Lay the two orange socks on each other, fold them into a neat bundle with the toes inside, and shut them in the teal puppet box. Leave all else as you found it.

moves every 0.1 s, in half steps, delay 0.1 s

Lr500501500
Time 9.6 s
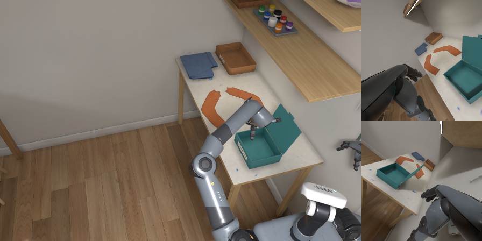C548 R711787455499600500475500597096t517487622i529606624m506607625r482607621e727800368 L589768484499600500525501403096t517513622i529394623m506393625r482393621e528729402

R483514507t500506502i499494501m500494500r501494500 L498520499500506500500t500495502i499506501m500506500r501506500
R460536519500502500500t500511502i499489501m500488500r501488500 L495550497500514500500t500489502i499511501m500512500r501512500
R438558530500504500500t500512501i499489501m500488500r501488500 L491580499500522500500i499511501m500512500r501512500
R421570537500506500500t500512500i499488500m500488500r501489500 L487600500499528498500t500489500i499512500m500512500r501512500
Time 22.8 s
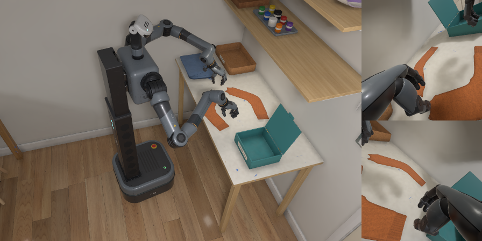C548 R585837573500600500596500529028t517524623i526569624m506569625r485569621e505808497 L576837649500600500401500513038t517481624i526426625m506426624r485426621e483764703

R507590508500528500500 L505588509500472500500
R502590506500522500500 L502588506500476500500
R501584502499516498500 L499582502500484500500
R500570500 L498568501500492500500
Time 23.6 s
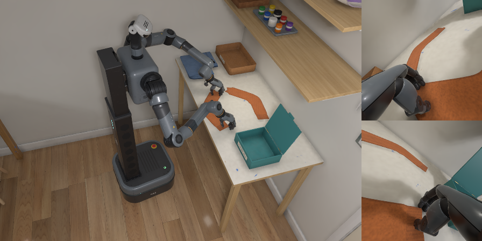C548 R586864575501600500600499509027t517525623i526569624m506569625r485569621e500819505 L576864651500600500400500492038t517481624i526426625m506426624r485426621e488777695

Rt500504500i500498500m500498500r500495500 Lm500500501
Rt501509499i500495499m500497499
Rt501512498i500494499m500496499 Li500499500
Rt501510498r500498500 Lt501499500
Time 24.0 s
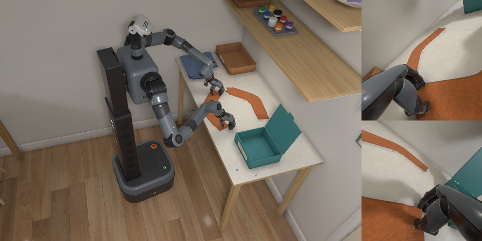C548 R586864575500600500600500509022t516528623i525566624m506567624r486565621e500819505 L576864651501600500400501492038t516481624i526426625m506426624r485426621e488777695

R504512499500502500500t501504500i500499500r500498500
Rr500497500
Rt500498501
Rt501505499i500497500m500498500r500498500 L498512501t501495500i500504500m500504500r500505500
R499510498t502518493i499489497m500493498 L496510501
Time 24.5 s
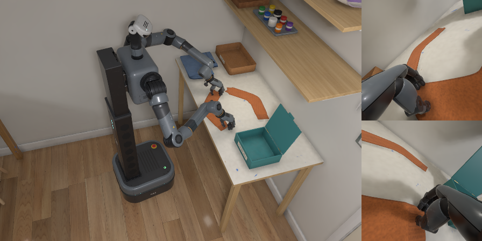C548 R586864575501600500600499508014t517533622i525564624m506564624r486562621e500819505 L576864651501600500400501492038t516481624i526426624m506426624r485426621e488777695

R498508499t505532485i499482493m500490496r500499500 L496510501t500495500i500504500m500505500r500505500
Rt505530485i499483493m500490496r500498500 Lt500495500i500504500m500504500r500505500
Rt504525487i499484493m500492497r500497500 Li500504500m500504500r500505500
Ri499483493m500493498 Lt501494500i500504500m500504500r500505500
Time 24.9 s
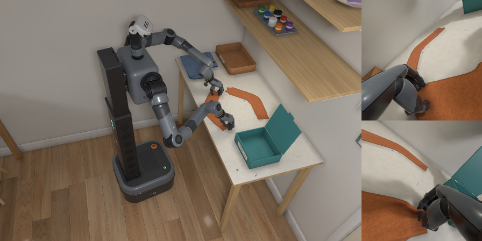C548 R586864575500600500600499508000t517544619i525558622m506558622r486560621e500819505 L576864651500600500400500492031t516478624i526430625m506431624r486432621e487776696

Rt505524487i498482493m500492498r500497500 Lt501494500i500505500m500504501r500505500
Rt506525486i498481492m500491497r500497500 Lt501498500i500505500m500504501r500505500
Ri498480492m500491497r500497500 Li500505500m500505500r500505500
Rt506526486 Li500505500m500505500r500506500
